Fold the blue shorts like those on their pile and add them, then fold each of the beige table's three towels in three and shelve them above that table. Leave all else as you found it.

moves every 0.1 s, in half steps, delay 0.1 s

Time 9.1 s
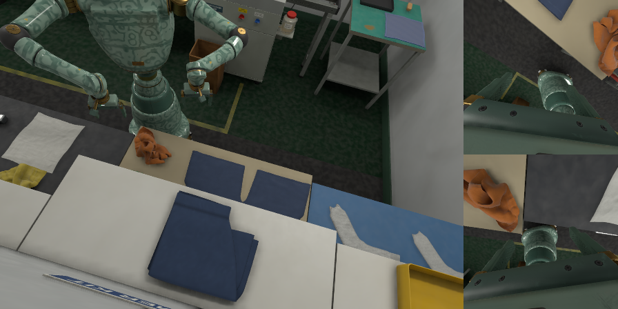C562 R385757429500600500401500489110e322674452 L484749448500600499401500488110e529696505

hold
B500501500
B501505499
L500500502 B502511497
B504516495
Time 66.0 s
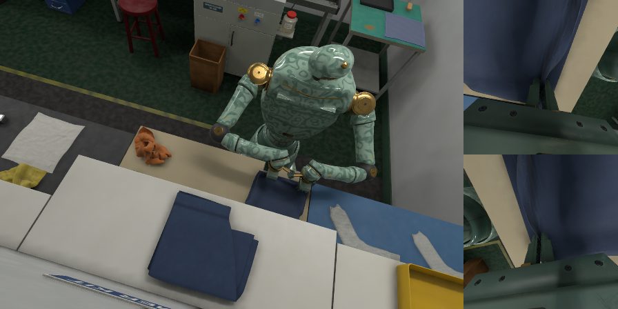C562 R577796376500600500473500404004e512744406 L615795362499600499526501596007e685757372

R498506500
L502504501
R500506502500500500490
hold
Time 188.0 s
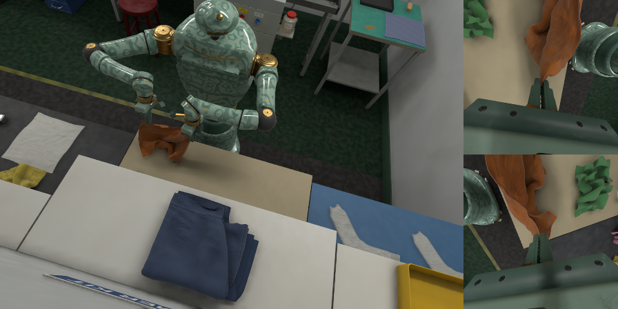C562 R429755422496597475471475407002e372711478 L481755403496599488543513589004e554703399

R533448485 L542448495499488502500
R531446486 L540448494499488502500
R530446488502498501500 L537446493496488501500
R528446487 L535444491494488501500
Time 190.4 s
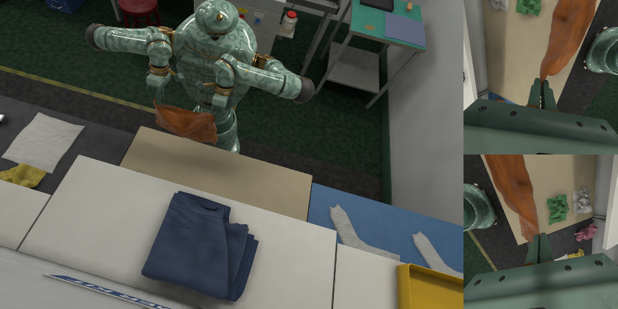C562 R449705412491594467475465410002e393674462 L507705396491594467525534591004e582672412

hold
hold
hold
hold
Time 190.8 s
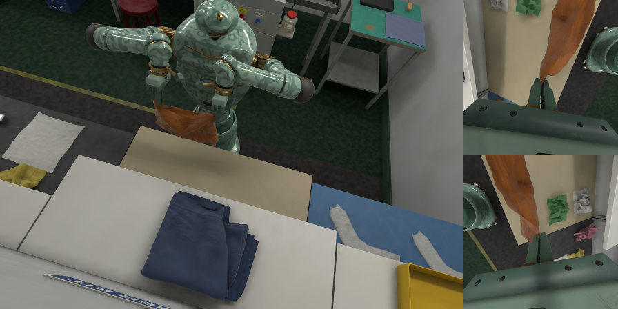C562 R449705412491594467475465410002e393674462 L507705396491594467525534591004e582672412

hold
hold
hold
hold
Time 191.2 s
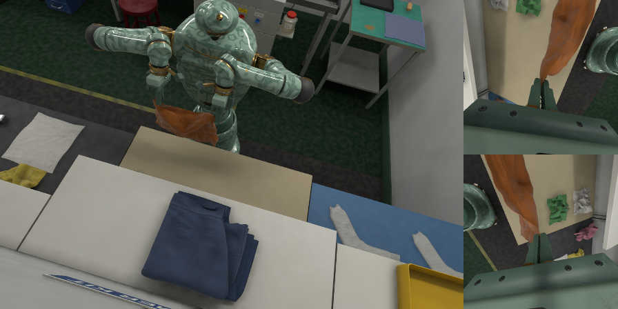C562 R449705412491594467475465410002e393674462 L507705396491594467525534591004e582672412

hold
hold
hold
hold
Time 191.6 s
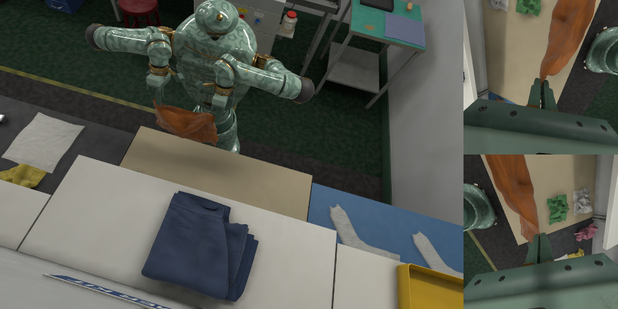C562 R449705412491594467475465410002e393674462 L507705396491594467525534591004e582672412

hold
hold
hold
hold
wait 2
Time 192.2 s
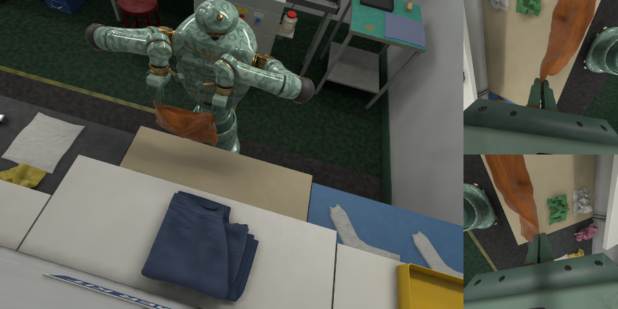C562 R449705412491594467475465410002e393674462 L507705396491594467525534591004e582672412

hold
R498506499 L501504496
R494512493498500500500 L502510491
R489518488 L503518487498500500500
R484522487498500500500 L504522483496500501500
R482526486496500501500 L505526480495500503500
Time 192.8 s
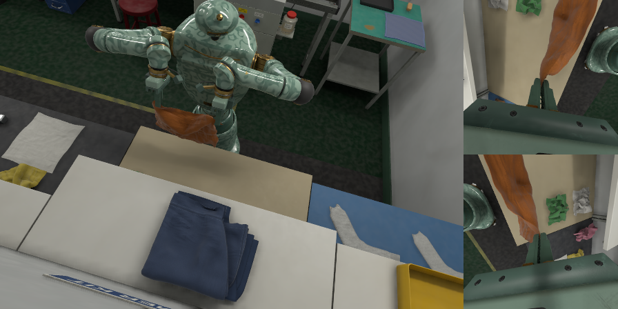C562 R448708410491594466475465410002e391677462 L508708393491594466525535590004e583675411

R481530484495500503500 L507528478
R481530484495500503500 L507530478496500501500
R481530484496500501500 L507530478494500501500
R481528484496500501500 L505528478494500501500
